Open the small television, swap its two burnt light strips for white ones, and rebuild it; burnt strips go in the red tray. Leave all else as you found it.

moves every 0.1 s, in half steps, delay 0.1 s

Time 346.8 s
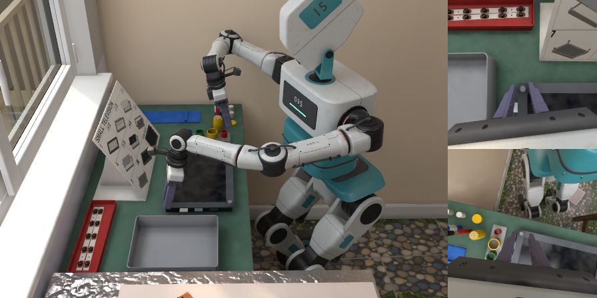C535 R503767672524597503510500400034e503712743 L448791582476597497486499599034e535727558

hold
hold
hold
hold
hold
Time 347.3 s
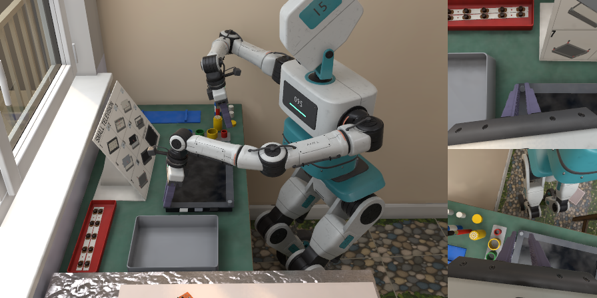C535 R503767672524597503510500400034e504712743 L448791582476597497486499599015e535727558

hold
L500494500
L500488500
L500484500
L500486500
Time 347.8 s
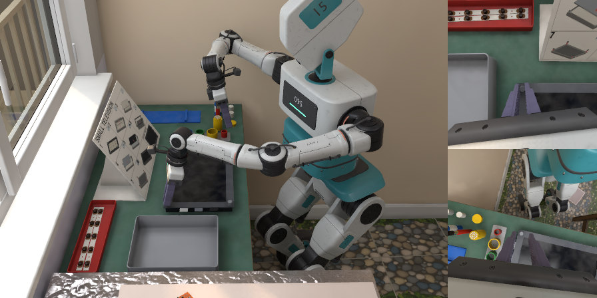C535 R503767672524597503510500400034e504712743 L448790582476597497486500599014e535726558

L500492500
hold
L500504500
L500510500
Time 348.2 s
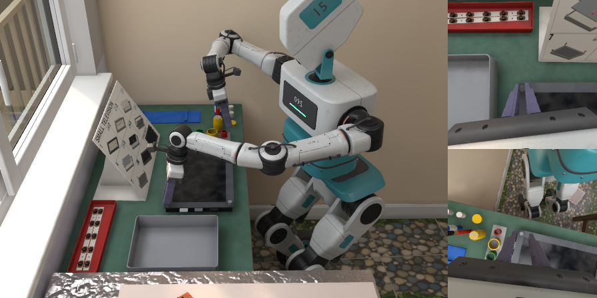C535 R503767672524597503510500400034e504712743 L448788582476597497486499599014e535725558

L500512500
L499512502
L499512502
L498510499
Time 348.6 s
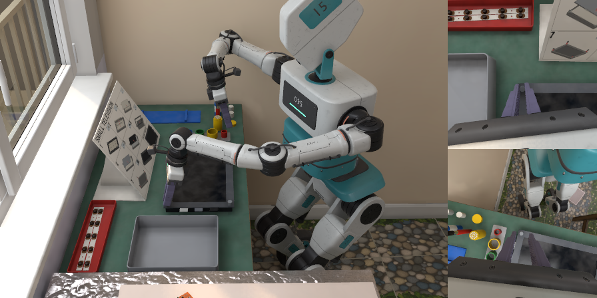C535 R503767672524597503510500400034e504712743 L448791583476597497486499599014e535726558

hold
hold
L498508499
L497514501
L497518501
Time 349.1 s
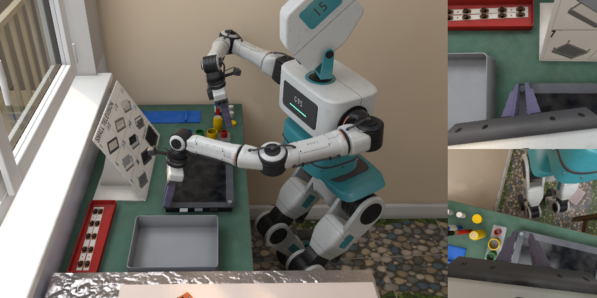C535 R503767672524597503510500400034e504712743 L448792583476597497486499599014e535727559

L497522501
hold
L497518501
L497508501
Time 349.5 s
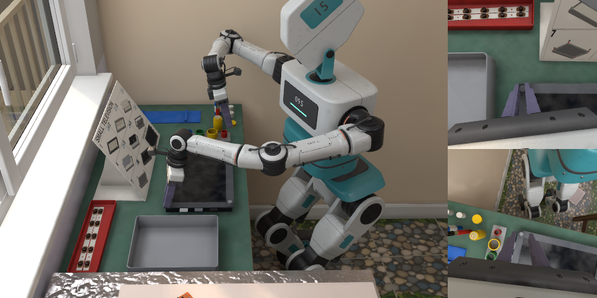C535 R504767672524597503510500400034e504712743 L448792583476597497485500599014e535727559

L500498500
L500496500
hold
hold
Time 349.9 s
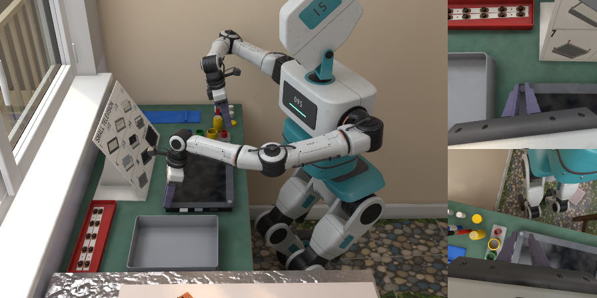C535 R503767672524597503510500400034e504712743 L448792583476597497485499599014e535727558

hold
L499496502499502502520
hold
L500496500500500500500
hold
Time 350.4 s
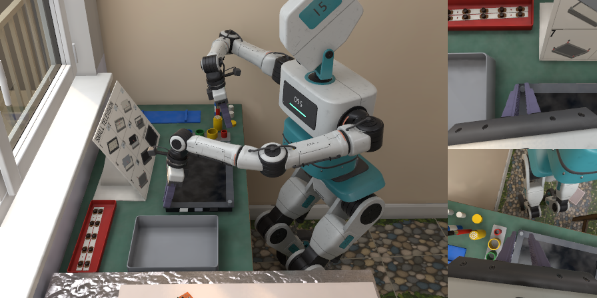C535 R503767672524597503510500400034e504712743 L448792583476597497486499599016e535727558

R500500500 L500500500
hold
L500498500
L500486500
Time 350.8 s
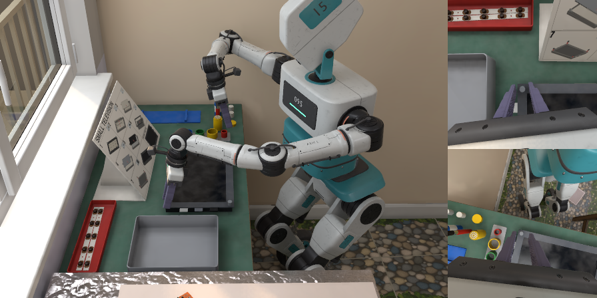C535 R503767672524597503510500400034e503712743 L448791583476597497486499599034e535726558

L503466499
L513438501
L523416500e504472474
L528408501e508466472
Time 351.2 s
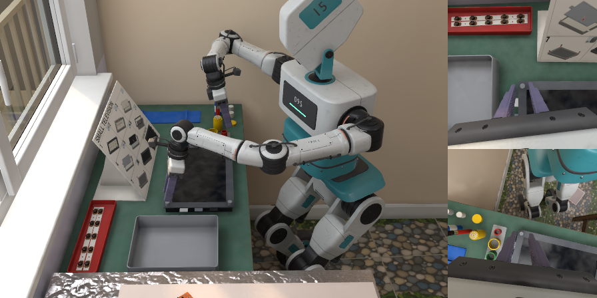C535 R503767672524597503510500400034e503712743 L450781583475597497486500599034e535723556

L528416501e504462479
L516448501
L504484500
hold
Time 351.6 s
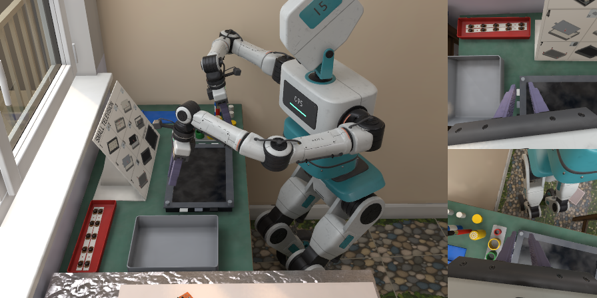C535 R503767672524597503510500400034e503712743 L454766583475597497486500599034e536716551

hold
hold
hold
hold
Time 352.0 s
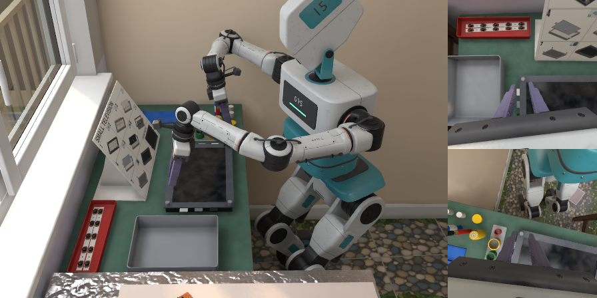C535 R503767672524597503510500400034e503712743 L454766583476597497486499599034e536716551

hold
hold
hold
hold
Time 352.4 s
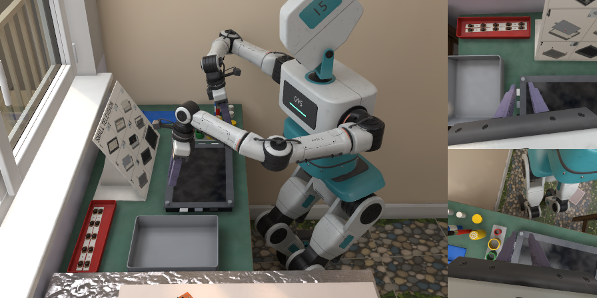C535 R503767672524597503510500400034e503712743 L454766583476597497486500599034e536716552

done
